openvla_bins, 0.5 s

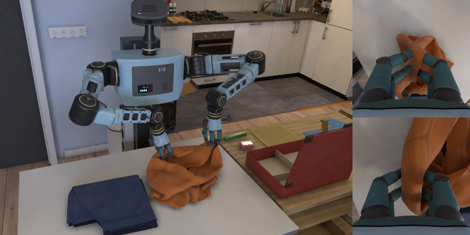R -47 179 1439, 22 85 47, 36 38 -85, 4, tips 19 -12 129, 19 8 128, -19 9 129, -19 -10 129. L 159 114 1428, -4 88 47, 36 45 -81, 0, tips 19 8 128, 19 -3 127, -19 -5 128, -19 6 128. Base. Camera 1677, 4 -88 -47

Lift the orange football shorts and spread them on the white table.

128 128 128 128 128 128 75 128 123 128 128 134 128 128 133 128 128 123 128 128 128 128 128 128 128 0 128 128 128 128 128 128 128 128 128 128 128 128 128 128 128
